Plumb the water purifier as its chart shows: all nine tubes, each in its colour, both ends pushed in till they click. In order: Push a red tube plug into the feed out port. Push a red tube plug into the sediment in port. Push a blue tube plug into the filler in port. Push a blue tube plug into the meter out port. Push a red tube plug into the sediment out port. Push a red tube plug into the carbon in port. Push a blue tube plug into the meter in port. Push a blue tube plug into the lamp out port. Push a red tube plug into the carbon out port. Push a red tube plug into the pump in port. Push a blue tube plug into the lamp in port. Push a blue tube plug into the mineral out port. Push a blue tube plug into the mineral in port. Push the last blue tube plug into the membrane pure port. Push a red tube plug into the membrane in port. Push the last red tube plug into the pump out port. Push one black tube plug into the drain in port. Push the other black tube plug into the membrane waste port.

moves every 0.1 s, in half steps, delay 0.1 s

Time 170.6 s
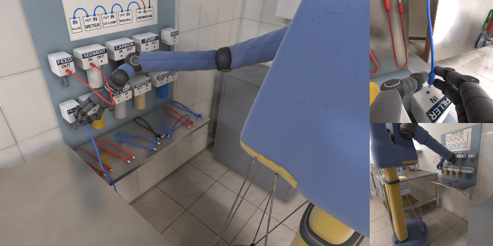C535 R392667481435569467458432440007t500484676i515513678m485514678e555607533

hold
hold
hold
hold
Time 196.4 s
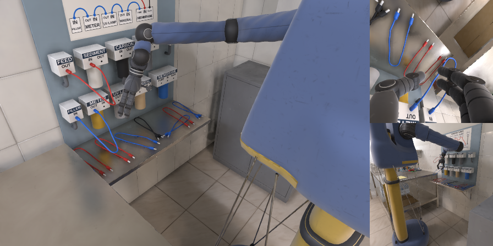C535 R442660491474593474505474403025t500476677i515523678m485523678e563578554

R563542468520420499500e482480495
R555552465519420501500e475488488
R548556465519420501500e468486483
R546558464519420501500
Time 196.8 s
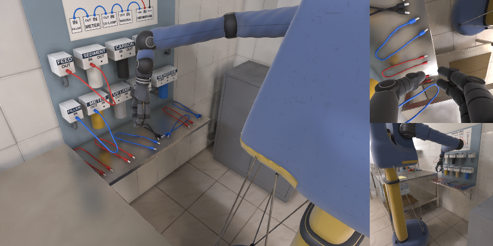C535 R455670485488596476558487419025t500476677i515523678m485523678e560572555

R548558465519420501500
R544558467518422502500
R536558471518422505500
R517560482515420506500
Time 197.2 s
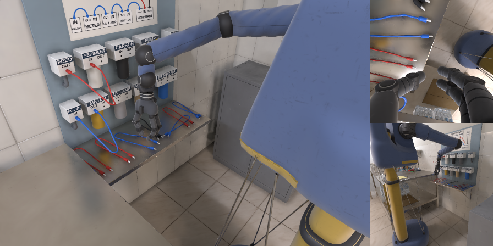C535 R466684478498599486595498470025t500476677i515523678m485523678e552570550

R499562494514420505500
R477564509512420503500
R459564514509422504500e449496458
R442562519507422504500e441492451
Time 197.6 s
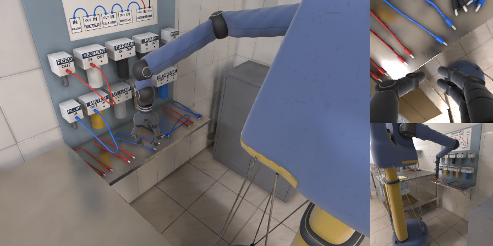C535 R462698479501600494596501527025t500476677i515523678m485523678e542569542

R429554522507424504500e439496444
R423542521508432503500e443512438
R424532516508444503500e446512437
R440522510505460503500e455504448
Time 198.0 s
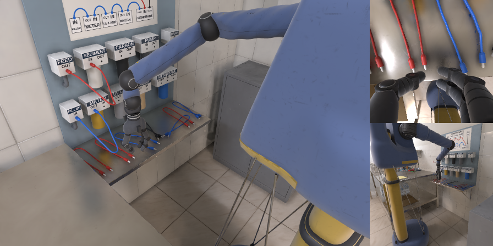C535 R448708483502600497575500566025t500476677i515523678m485523678e532569533

R458512505505476503500
R479504503503490502500
hold
R501496498501500503500
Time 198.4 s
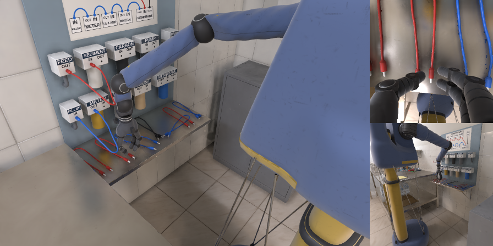C535 R441711485501600500563499577025t500476677i515523678m485523678e525569524

hold
R501498498
hold
hold
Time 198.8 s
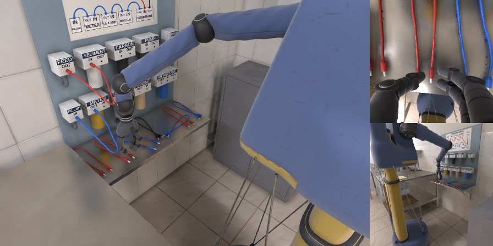C535 R441711485500600500563500577025t500476677i515523678m485523678e526569525

hold
R500498500
hold
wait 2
R501506498t500501500i500499500m500499500
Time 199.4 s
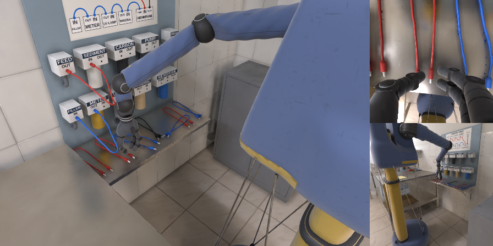C535 R441711485500600500563500577025t500476677i515523678m485523678e526569525

R501516498t500501500
R501526496t500503499i500497499m500497499
R501530496t500503500i500496500m500496500
R501526496t500504500i500495500m500495500
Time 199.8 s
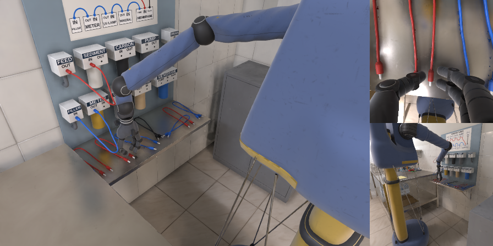C535 R441716485500600500563500577020t500478676i515520678m485520678e526573523

R501514498t500504500i500495500m500495500
R501504498t500504500i500495500m500495500
Rt500504500i500495500m500495500
Rt500504500i500495500m500495500
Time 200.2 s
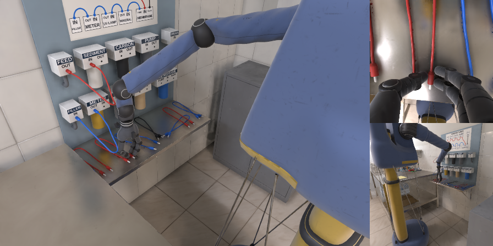C535 R441718486500600500563500577011t500482676i515515678m485516678e525574523

Rt500499500i500495500m500501500
Ri500495500m500501500
R502502494i500494500
R508500488t500502499i500499499m500498499
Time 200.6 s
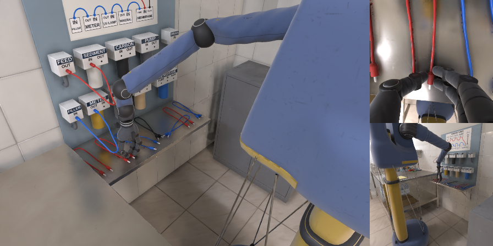C535 R441718486500600500564500577009t500481676i515510678m485516678e526574523

R517500482t500506499i500498499m500496499
R533500469t500509497i500496497m500494498
R547498455m500494498
R557498447
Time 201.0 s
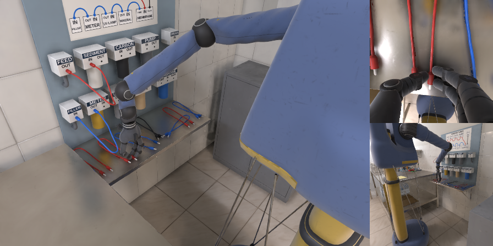C535 R447718480499600500563500577007t500483676i515511678m485515678e528574525

R561500445
R559500445
R555500450
R542500463499500497500
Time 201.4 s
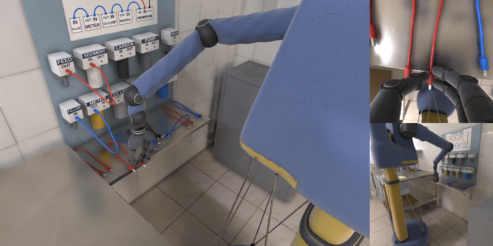C535 R458718470499600500563500577007t500483676i515511678m485514678e530575528

R527500475
R512506486496500495500
R504514493493500493500i500495498
R501514498496500492500t500503499i500499499m500498499
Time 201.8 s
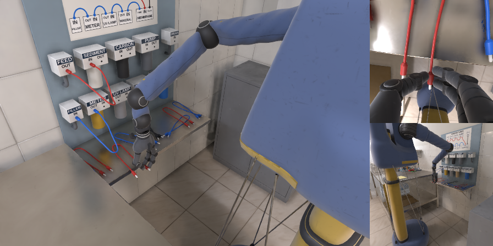C535 R463719466502600499564500577007t500483676i515510677m485514678e531577529

R500508500496500495500t500496500i500508500m500505500
R499502497t500488501i500515501m500512501
R500500500t500489501m500512501
hold
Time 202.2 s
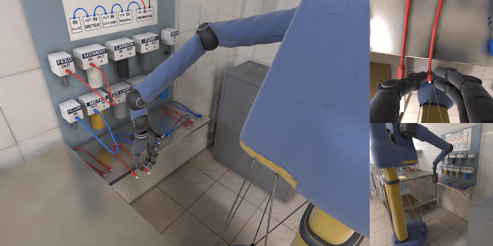C535 R463721466505600496564500577022t500476676i515521678m485521678e531579527

hold
Rm500501500
hold
R501498496
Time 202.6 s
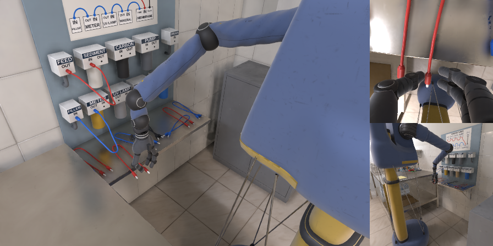C535 R463721466505600496564500577028t500474676i515524678m485525678e531579527

R500502490507504504500m500499500
R498506484510508509500t500503500i500496500m500496500
R500504486509506508500t500504500i500495500
Rm500496500
